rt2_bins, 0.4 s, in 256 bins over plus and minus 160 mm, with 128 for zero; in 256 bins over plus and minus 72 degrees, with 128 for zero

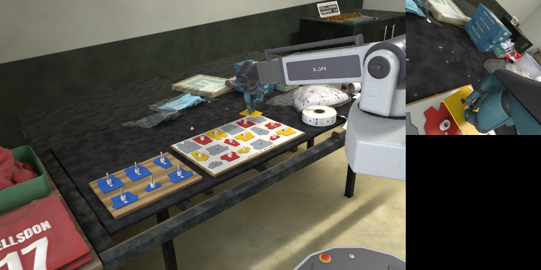R 577 -365 69, 1 1 -100, 11 -99 -1, 7, tips 16 37 122, 24 60 122, 6 58 123, -8 29 67, -17 31 59. Base. Camera 84 985 662, 43 -79 -44, -89 -45 -8

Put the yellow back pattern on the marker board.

0 118 106 119 129 128 113 255 128 127 128 128 128 128 128 128 128 128 128 128 128 128 128 128 128 128
